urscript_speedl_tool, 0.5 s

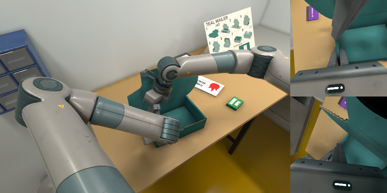R -24 600 455, -33 94 -13, 58 31 75, 0. L -11 663 420, -20 85 49, 92 0 39, 10. Base. Camera 692, -4 71 71, 100 6 0

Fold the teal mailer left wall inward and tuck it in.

speedl(in_tool([-0.028, 0.046, -0.054, -0.24, 0.02, 0.51]), a=5) # right
rq_move(225) # right
speedl(in_tool([-0.001, 0.000, -0.002, 0.00, 0.00, 0.00]), a=5) # left
rq_move(237) # left
set_base([0.000, 0.000, 0.000])
